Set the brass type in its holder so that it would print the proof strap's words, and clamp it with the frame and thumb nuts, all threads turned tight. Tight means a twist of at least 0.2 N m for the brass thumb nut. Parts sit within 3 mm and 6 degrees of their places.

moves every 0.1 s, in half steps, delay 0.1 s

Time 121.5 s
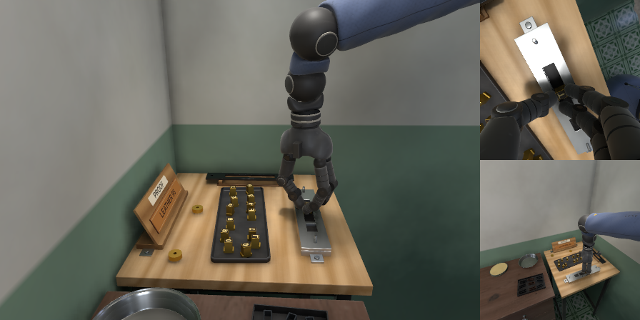C521 R533589418506600500584495446005t500485677i515516679m485509677e632468421

Rt500496499i500504499m500505500
Ri500503500
Rt500498500i500501500m500506501
Ri500499500m500505501
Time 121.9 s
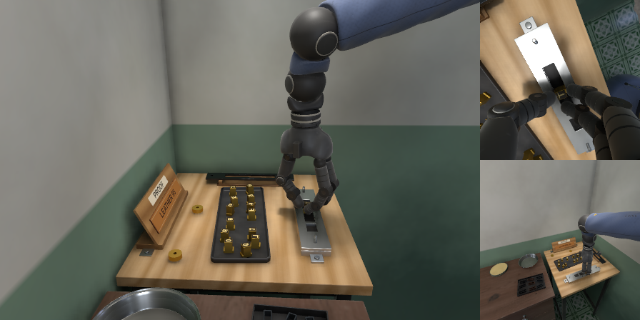C521 R533589418506600500584495446013t500481676i515520678m485513677e632468421

R501490498
R501476498t500499500m500502500
R489468500500494500500i500499500
R471472502499484502500m500501500
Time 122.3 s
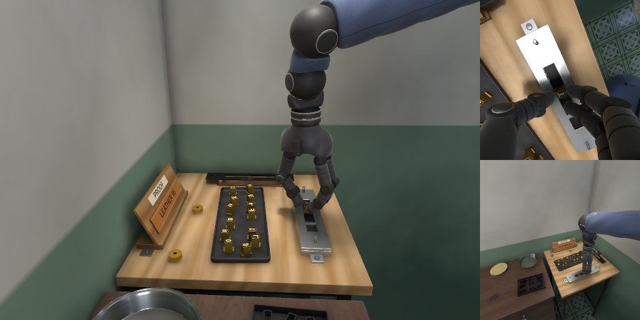C521 R533587419506600500584495446015t500481676i515519678m485517678e633467421

R441484509498466504500e447492476
R409492518498448504500e420496464
R388498520499436506500e405502457
R388504520501436507500e406514460
